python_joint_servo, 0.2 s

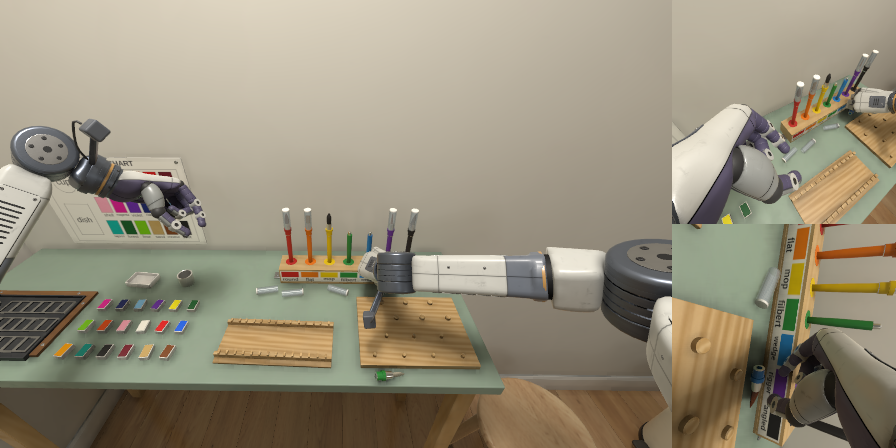R joints 89 29 -108 94 33 -58 27, 667 -118 47, 46 -51 -73, 67 74 -9, 13, tips 15 28 124, 15 68 126, 6 44 74, -10 40 66, -22 39 59. L joints 62 50 -26 83 94 -89 21, 585 280 262, -26 -57 -78, -95 31 8, 13, tips 15 -27 124, 15 -66 126, 6 -43 74, -10 -40 66, -21 -39 60. Torso joints 626. Base. Camera 139 1 557, 84 1 -55, 1 -100 0
right.servo_j([1.551, 0.502, -1.892, 1.648, 0.578, -1.009, 0.475])
right.gripper.move(0.013)
right.move_thumb(0.015, 0.028, 0.124)
right.move_index(0.015, 0.068, 0.126)
right.move_middle(0.006, 0.044, 0.074)
right.move_ring(-0.010, 0.040, 0.066)
right.move_little(-0.022, 0.039, 0.059)
left.servo_j([1.075, 0.867, -0.455, 1.450, 1.642, -1.561, 0.362])
left.gripper.move(0.013)
left.move_thumb(0.015, -0.027, 0.124)
left.move_index(0.015, -0.066, 0.126)
left.move_middle(0.006, -0.043, 0.074)
left.move_ring(-0.010, -0.040, 0.066)
left.move_little(-0.021, -0.039, 0.060)
torso.move(0.626)
base.move(0.000, 0.000, 0.000)

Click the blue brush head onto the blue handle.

right.servo_j([1.523, 0.496, -1.895, 1.632, 0.549, -0.998, 0.488])
right.move_thumb(0.015, 0.027, 0.124)
right.move_index(0.015, 0.068, 0.125)
right.move_little(-0.022, 0.039, 0.060)
left.move_thumb(0.015, -0.026, 0.124)
